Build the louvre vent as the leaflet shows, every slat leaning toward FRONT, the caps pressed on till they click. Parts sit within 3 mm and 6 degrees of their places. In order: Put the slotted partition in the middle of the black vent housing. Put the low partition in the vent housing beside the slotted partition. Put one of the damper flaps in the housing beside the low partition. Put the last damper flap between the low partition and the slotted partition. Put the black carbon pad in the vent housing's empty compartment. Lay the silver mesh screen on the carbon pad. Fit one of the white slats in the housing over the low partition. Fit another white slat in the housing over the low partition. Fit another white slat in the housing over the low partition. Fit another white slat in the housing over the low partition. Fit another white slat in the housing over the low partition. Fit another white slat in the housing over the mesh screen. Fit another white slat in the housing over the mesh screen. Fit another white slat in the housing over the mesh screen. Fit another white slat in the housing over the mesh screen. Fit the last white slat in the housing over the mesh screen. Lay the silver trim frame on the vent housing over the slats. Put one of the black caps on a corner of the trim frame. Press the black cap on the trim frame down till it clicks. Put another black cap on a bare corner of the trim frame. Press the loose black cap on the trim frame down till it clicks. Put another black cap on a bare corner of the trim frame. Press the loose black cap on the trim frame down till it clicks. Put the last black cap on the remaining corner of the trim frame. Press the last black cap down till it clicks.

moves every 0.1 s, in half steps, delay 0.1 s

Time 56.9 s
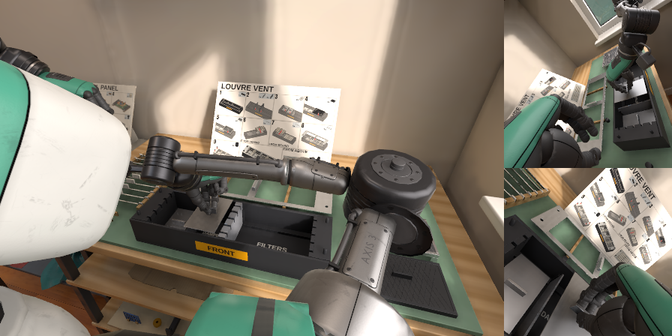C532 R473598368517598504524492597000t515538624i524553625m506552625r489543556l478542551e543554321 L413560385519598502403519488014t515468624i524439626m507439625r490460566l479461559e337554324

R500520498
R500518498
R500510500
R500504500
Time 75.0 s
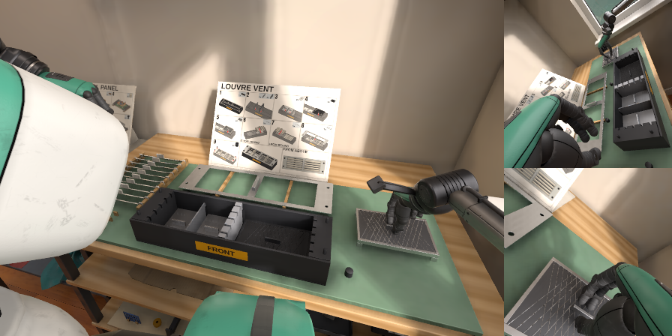C532 R582612367501600505529495596014t515533625i524561626m507561625r490540566l478539560e575562255 L413560385519598502403519488014t515468624i524439626m507439625r490460566l479461559e337553324

Rt500503500i500497500m500498500
Rt500505500i500495500m500495500
Rt500506500i500494500
Rt500506500i500494500m499495500
Rt500506500i500494500m499495500
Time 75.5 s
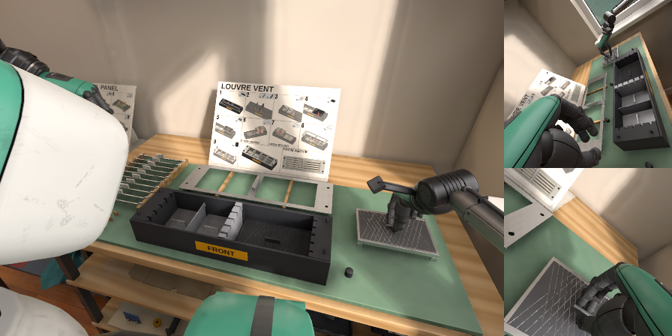C532 R582612367501600505529495596005t515537625i524556626m507557625r490540566l478539560e575562255 L413560385519598502403519488014t515468624i524439626m507439625r490460566l479461559e337553324

Rt500506499i500497499m500495500
R500502500i499497498m500499499
Rt501511496i498494498m500497498r500500498l501500499
Rt502516494i498492497m499494496r500500497l501500497
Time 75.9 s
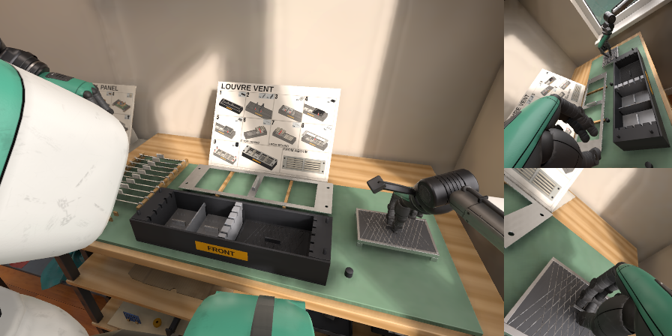C532 R582612367501600505529495596001t515539625i524554626m506555625r490540566l478539560e575562255 L413560385519598502403519488014t515468624i524439626m507439625r490460566l479461559e337553324

Rt502518493i497490496m499493496
Rr500500497l501500497
R500500500r500500497l501500497
R500496500i498491497
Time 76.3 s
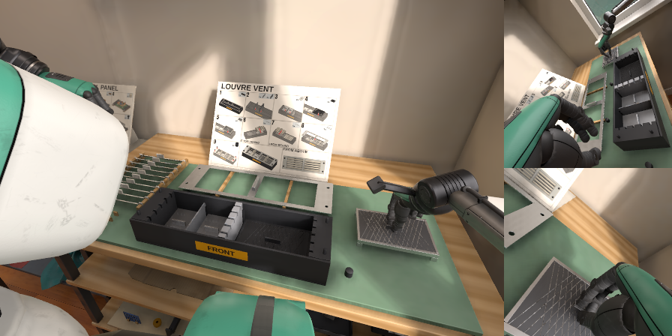C532 R582612367501600505529495596000t515540625i523554626m506554625r490540562l479539556e575562255 L413560385519598502403519488014t515468624i524439626m507439625r490460566l479461559e337553324

R500486500t502516494r500500497l500500498
R500472502
R500454500r499500497l500501498
R498438500
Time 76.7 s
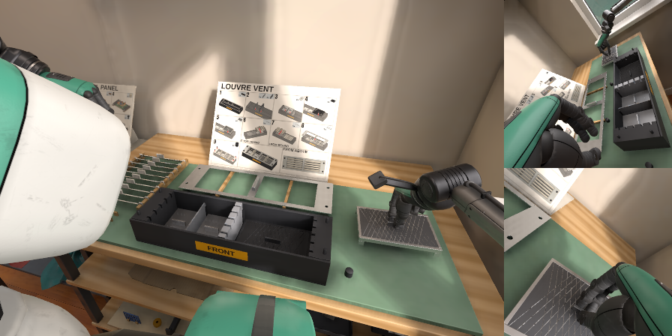C532 R582608367501600505529495596000t514540625i524554626m506555625r491540559l479539554e575562255 L413560385519598502403519488014t515468624i524439626m507439625r490460566l479461559e337553324

R492420499
R479414497r500501499l500501499
R450430493
R422454491
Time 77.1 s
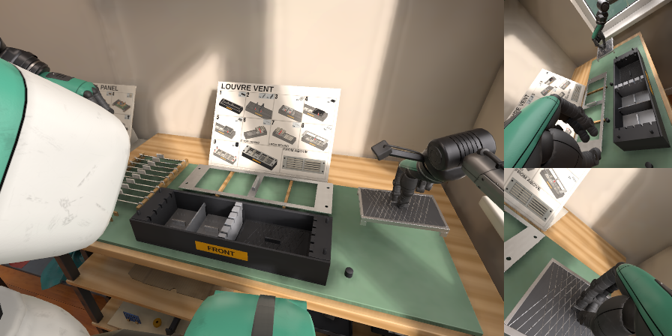C532 R579592367501600505529495596000t514540625i524554626m506555625r490541557l479541552e575561256 L413560385519598502403519488014t515468624i524439626m507439625r490460566l479461559e337553324

R405478488r500501499l500501499
R397494487500500500500
R397500487
R397500487r500502499
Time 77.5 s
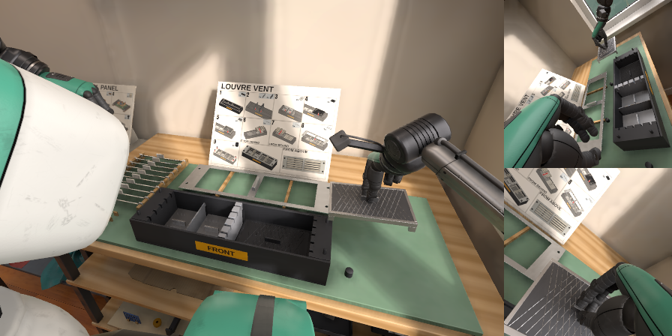C532 R559588364501600505529495596000t514540625i524554626m506555625r490542556l478542551e575560257 L413560385519598502403519488014t515468624i524439626m507439625r490460566l479461559e337553324

R395500489
R395500489
R397500487
R399498487e496492555
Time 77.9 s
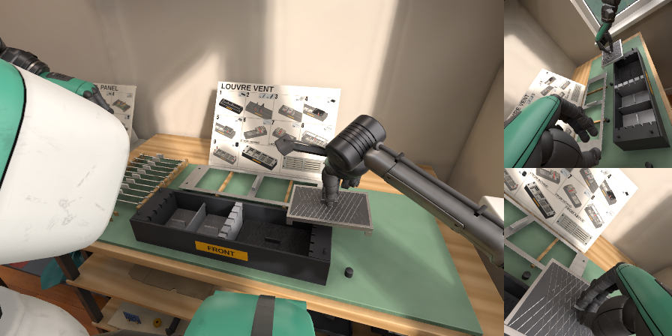C532 R536588361502600505529495596000t514540625i524554626m506555625r490543556l478542551e575560263 L413560385519598502403519488014t515468624i524439626m507439625r490460566l479461559e337553324

R403498488
R409500489
R424504489
R438506493
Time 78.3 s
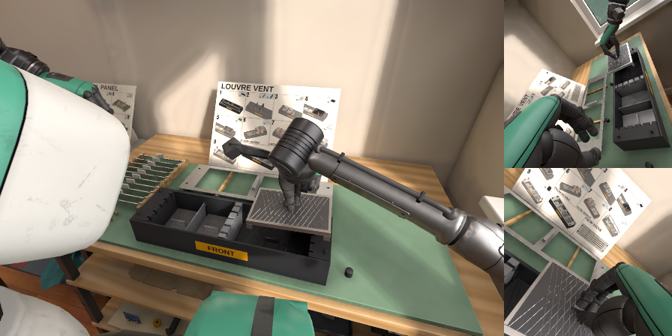C532 R516588359502600505529494596000t514540625i524554626m506555625r490543556l478542551e574559276 L413560385519598502403519488014t515468624i524439626m507439625r490460566l479461559e337553324

R459514494
R479520497
R494514499
hold
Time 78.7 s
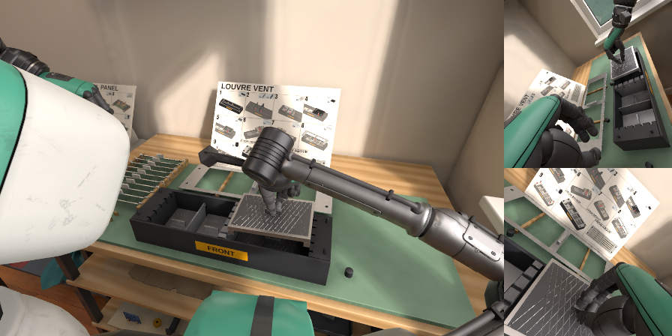C532 R509591358502600505529495596000t514540625i524554626m506555625r490543556l478542551e572560284 L413560385519598502403519488014t515468624i524439626m507439625r490460566l479461559e337553324

R500500498
hold
R500500500500500502500
R500502498503502504500
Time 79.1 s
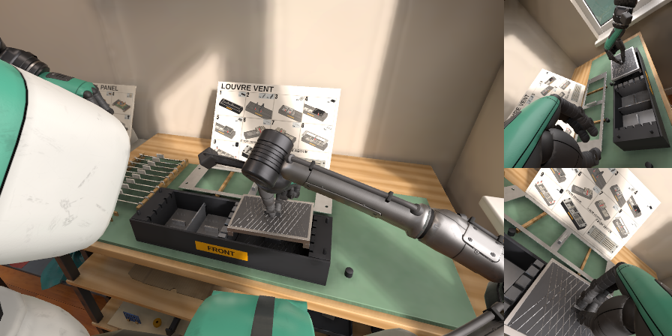C532 R509591358502600505529495596000t514540625i524554626m506555625r490543556l478542551e572560284 L413560385519598502403519488014t515468624i524439626m507439625r490460566l479461559e337553324

R501504496503504506500
R501508496
R500512498502500502500
R498514498
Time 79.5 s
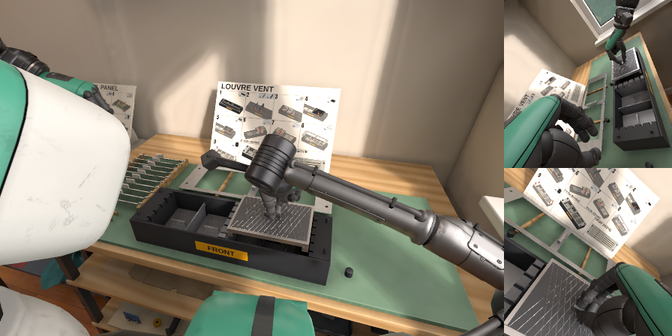C532 R509593357499600506531494595000t514540625i524554626m506555625r490543556l478542551e572560282 L413560385519598502403519488014t515468624i524439626m507439625r490460566l479461559e337554324

R500516500
R502518500
R504518497
R502510498
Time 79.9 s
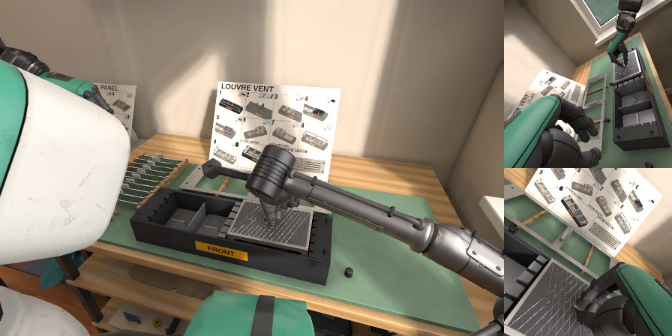C532 R509597357499600507530494595000t514540625i524554626m506555625r490543556l478542551e572562281 L413560385519598502403519488014t515468624i524439626m507439625r490460566l479461559e337554324

hold
R500500500
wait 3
R500500500
R500502500
R502504500
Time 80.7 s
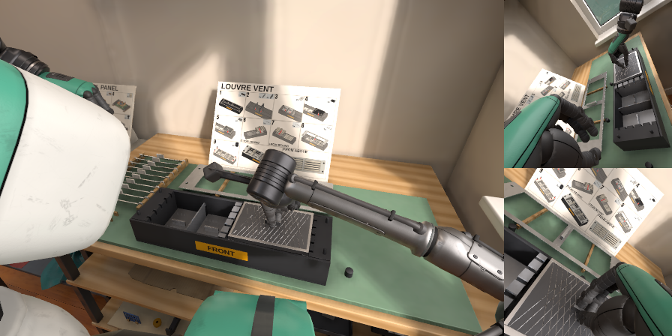C532 R509598357499600507531494595000t514540625i524554626m506555625r490543556l478542551e573562280 L413560385519598502403519488014t515468624i524439626m507439625r490460566l479461559e337554324

R502508500
R500514498
R500520498
R500524500
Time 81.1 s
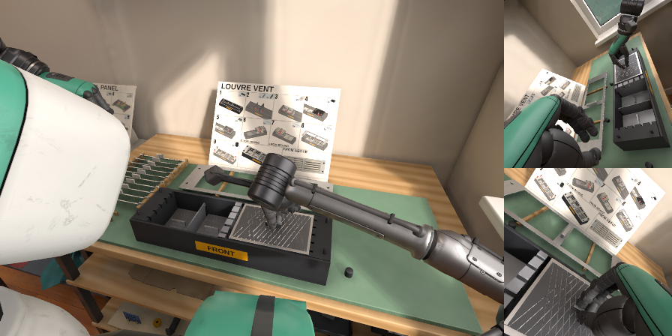C532 R509600357499600507531494595000t514540625i524554626m506555625r490543556l478542551e573563280 L413560385519598502403519488014t515468624i524439626m507439625r490460566l479461559e337554324

R500524500
R500522498
R500518498
hold
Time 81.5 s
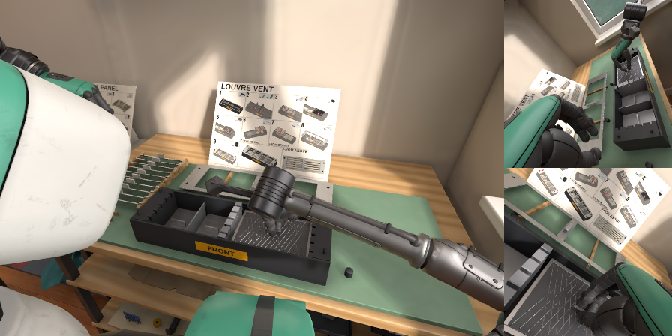C532 R509605357499600507531494595000t514540625i524554626m506555625r490543556l478542551e573564279 L413560385519598502403519488014t515468624i524439626m507439625r490460566l479461559e337554324

hold
Rt501512496i499493497m500495498 Li500501500m500501500
Rt500504499i500498499m500498499 Lt500495499i500503499m500503499r500500499
R500502500t500499500i500501500m500501500 Lt500499500i500501500m500501500r501500500
Rt500499500i499501500m500501500 Lr500500501
Rt500498500i499502500m500502500 Lr500500501
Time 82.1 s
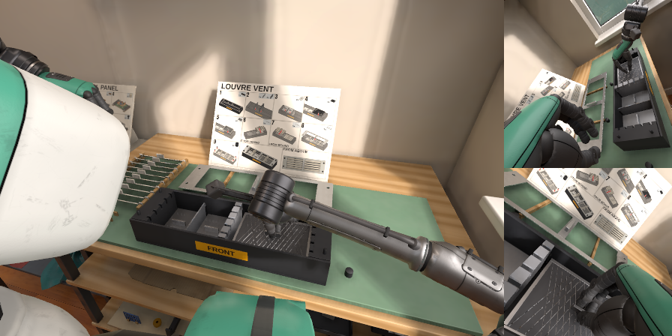C532 R509606357499600507531493595002t514539625i524555626m506556625r490543556l478542551e573565279 L413560385519598502403519488010t515465624i524440625m507441625r490460566l479461559e337553324

Rt500497500i500502500m500502500
Rt500493500i500506500m500506500r500499501l500499501
Rt501491500r500499502
Rt501491500m500502500r500498506l501498505
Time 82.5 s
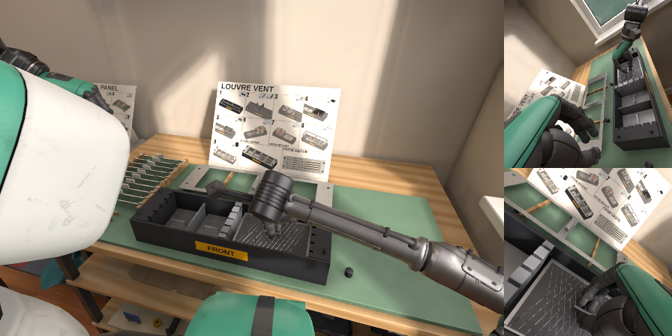C532 R509606357499600507531493595008t514537624i523559626m506560625r490543556l478541551e573565279 L413560385519598502403519488011t515466624i524440626m507440625r490460566l479461559e337554324

Rt501492500r500499504
R498498500i500500499r500499507l500499503 L500500502500498500500
R500486500r500499505l500500502 L500508516500492500500
R500470500t500498501m500501500r500499503 L503520534498484500500
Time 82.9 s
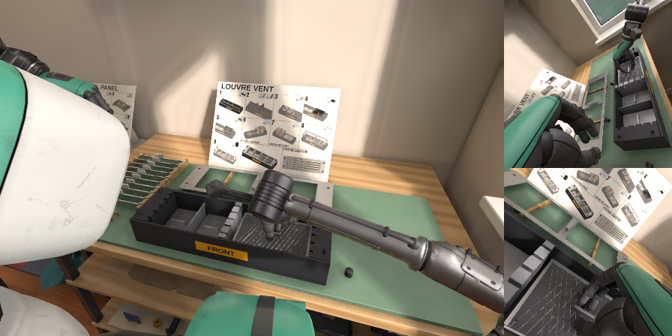C532 R509606357499600507531494595017t515529624i523561625m506561625r490541563l478539556e573565279 L413560386519598502403519486011t515466624i524440626m507440625r490460566l479461559e337554324

R502450500500496500500t500503500r500500502l500500502e501480496 L504530552498476502500
R504440499500490500500t500504500 L506538566498470502500
R518436495504478499500l500500502 L507542574498466502500
R533442489504468499500 L507548578498462502500
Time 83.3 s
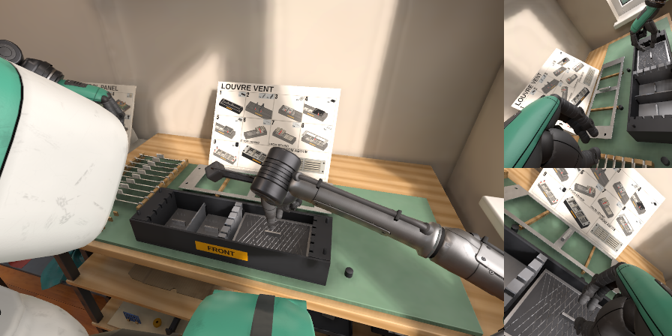C532 R510595357499600507525493597016t515531624i523561625m506562625r490541566l478539558e573561278 L414567398517599504407517468011t515466624i524440626m507440625r490460566l479461559e340554326

R546446485504464499500 L508546580500462502500
R552452484504464501500l501500501 L506546580500462502500
R556458484504464501500 L506546582501462504500e530496526
R558460483504464499500 L506546582499462504500
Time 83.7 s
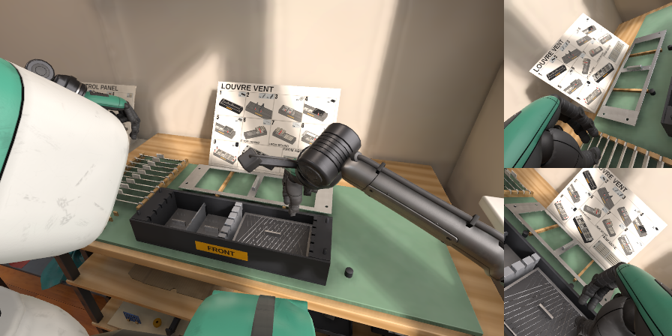C532 R520584354496599510499490600015t515532624i523561625m506562625r490541566l479539559e575559262 L415577415514599506419515444011t515467624i524440626m507440625r490460566l479461559e345556331

R560462483504462499500 L506544582500460502500
R560462483504462501500 L506548582500460502500
R558462483504464501500 L506548582501462504500
R558462483504464499500 L508546582501462504500
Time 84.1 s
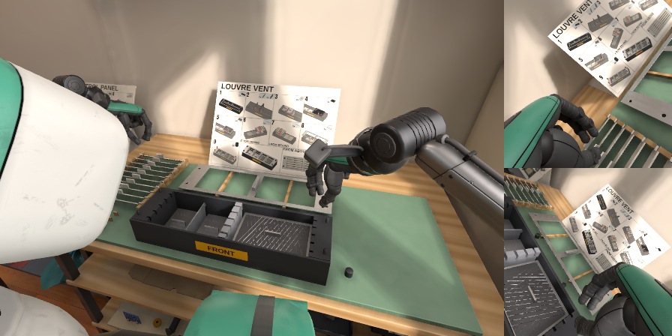C532 R532576350492599512472487595015t515532624i523561625m506562625r490541566l479539560e574559248 L416587432509599508437512423011t515467624i524440626m507440625r490460566l479461559e354556338

R558462483504462499500 L508544582500462502500
R558462483504462499500 L507546578500462502500
R558462485504462499500 L506544568501466504500
R558462485504464499500 L504540556501472504500
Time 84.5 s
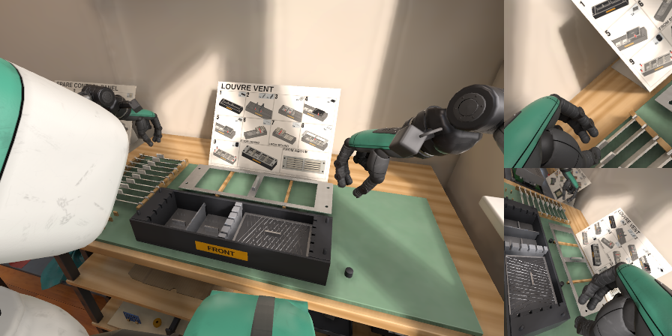C532 R544568347489599513447483583015t515532624i523561625m506562625r490541566l479539560e574559245 L418597449505599509460510409011t515467624i524440626m507440625r490460566l479461559e369557345

R556464484504466499500 L503536536500480502500
R550466484502468500500 L501532518502488502500
R541472488502476500500 L499518506
R531478491500486500500
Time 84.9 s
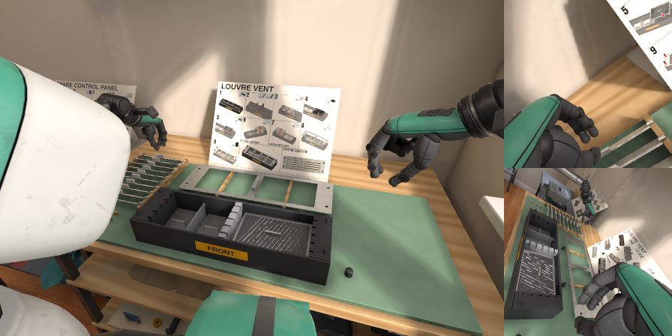C532 R556560344485598513428480567015t515532624i523561625m506562625r490541566l479539560e575559250 L418605456502600510471510405011t515467624i524440626m507440625r490460566l479461559e382560349

R517488493500494498500 L500500500500500500500
hold
hold
hold
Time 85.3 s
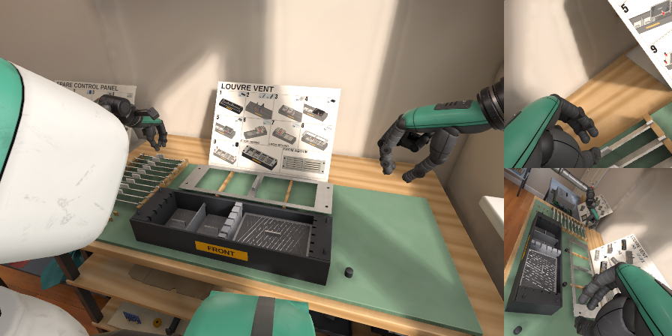C532 R559558343485598513425481564015t515532624i523561625m506562625r490541566l479539560e575558253 L418605456502600510471510405011t515467624i524440626m507440625r490460566l479461559e382560349

L496506501
L492514503500500502500
L494518503
L498516500
L500518500e500500500
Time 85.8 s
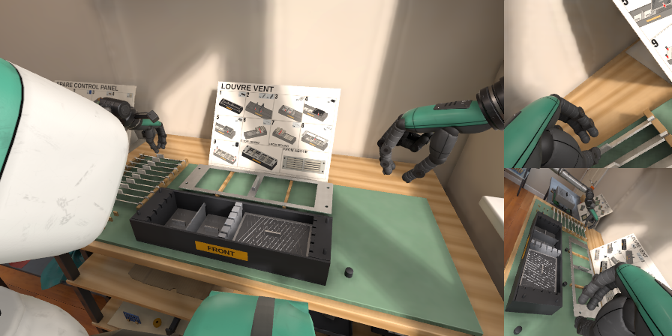C532 R559558343486598512425481564015t515532624i523561625m506562625r490541566l479539560e575558253 L417608456502600510471510405011t515467624i524440626m507440625r490460566l479461559e382561349

L500522500e502502500
L500518500e500506502
L500516500
L500510500
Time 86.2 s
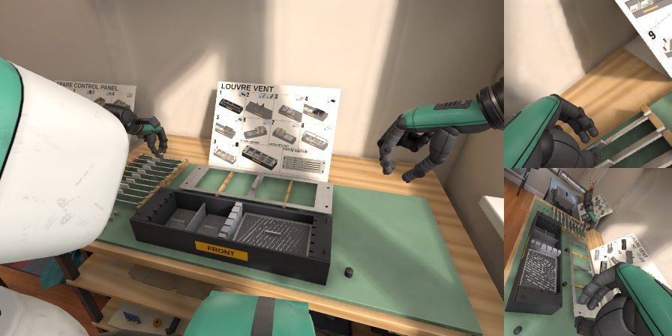C532 R559558343486598512425481564015t515532624i523561625m506562625r490541566l479539560e575558253 L417612456502600510471510405011t515467624i524440626m507440625r490460566l479461559e382562349

hold
L500500498
hold
hold
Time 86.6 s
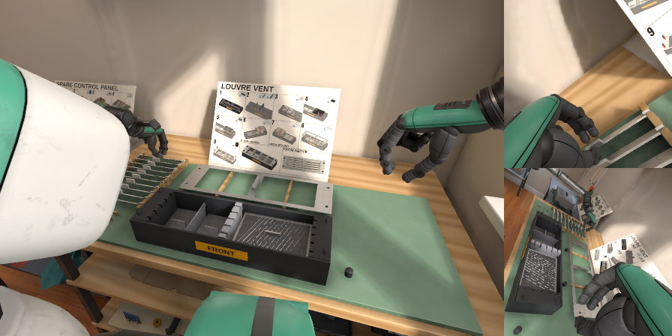C532 R559558343486598512425481564015t515532624i523561625m506562625r490541566l479539560e575559253 L417613456502600510471510405011t515467624i524440626m507440625r490460566l479461559e382563349

hold
Lt500495500i500506500m500505500
hold
Lt500495500i500506500m500506500
Lt500495500i500506500m500506500
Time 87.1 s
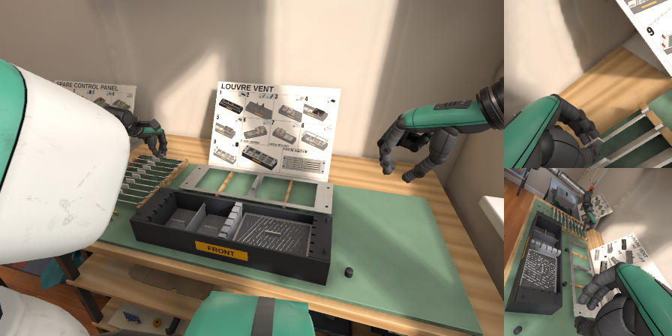C532 R559558343486598512425481564015t515532624i523561625m506562625r490541566l479539560e575559253 L417614456502600510471510405003t515463624i524445626m507445626r490460566l479461559e382563349

Lt500498499i500502499m500502499
L500498500t501492497i499504498m499503498r500500498l500500499
L500490500t501486494i498506496m499505496r500500497l500500497
L500478500t502484494r500500497l501500497
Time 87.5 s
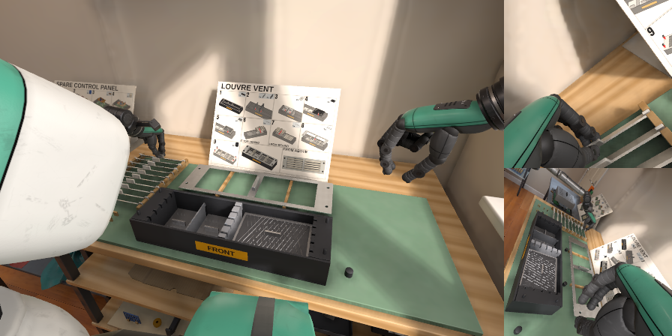C532 R559558343486598512425481564015t515532624i523561625m506562625r490541566l479539560e575559253 L417613456502600510471510405000t515463625i523448626m506447625r490460565l479461559e382563349

L500458498t502483494i498507496m500507497r500500497
L500440498t502485495r500500497l501499497
L504424489i498509497r500500497
L510414474r500500497l500500498
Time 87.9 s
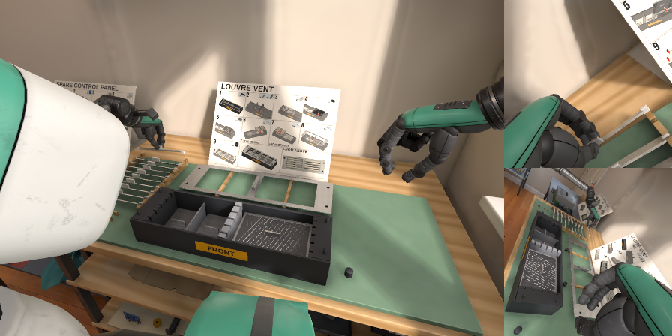C532 R559558343486598512425481564015t515532624i523561625m506562625r490541566l479539560e575559253 L417603456501600510471510405000t515461624i523446625m507447625r490460561l479461555e382560349

L519426451r500499497l500500498
L531456425e425462475
L539484405e423474471
L542498399r500499498l500499499e433482469
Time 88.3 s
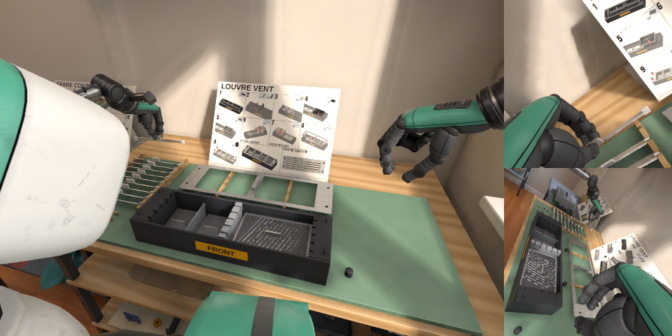C532 R559558343485598512425481564015t515532624i523561625m506562625r490541566l479539560e575558253 L422590444501599511471511405000t515461624i523447626m507447625r490459558l479460553e371551345

L546502398
L545504396496500501500
L545504396r499499499l500499499
L545504396
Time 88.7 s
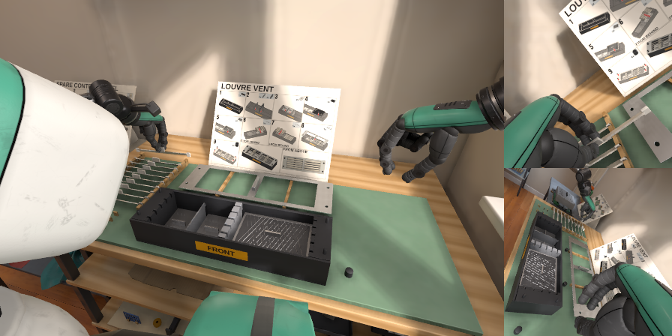C532 R559558343485598512425481564015t515532624i523561625m506562625r490541566l479539560e575558253 L432590422502599511471511405000t515461624i523447626m507447625r490458557l479459552e359548340

L546502398e486484488
L546502398
L545502396
L545502396
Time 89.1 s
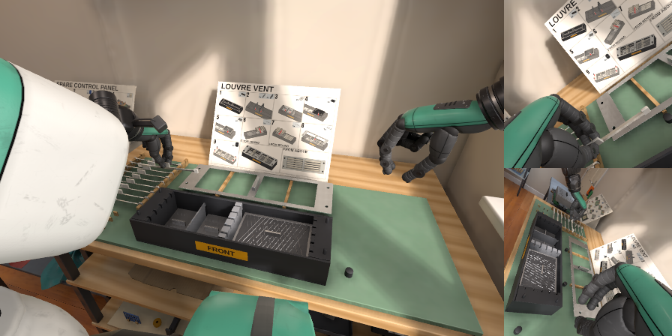C532 R559558343486598512425481564015t515532624i523561625m506562625r490541566l479539560e575558253 L441590400502599511471511405000t515461624i523447626m507447625r490458556l478459551e355546337

L546502398
L546502398e519482507
L546502398e527478508
L544502402e534482513
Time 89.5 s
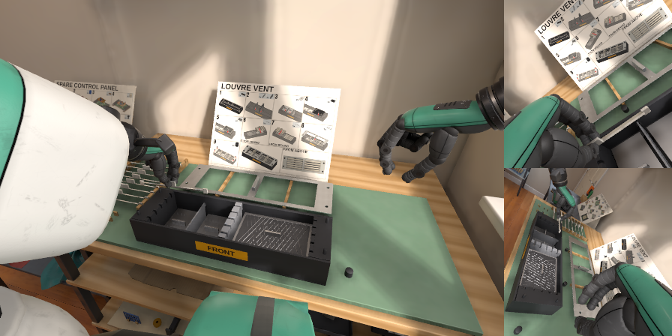C532 R559558343486598512425481564015t515532624i523561625m506562625r490541566l479539560e575558253 L450590378503599511471511405000t515461624i523447626m507447625r490458556l478459551e356544337

L540504413e538480513
L534510426e536484513
L524516446
L514524470
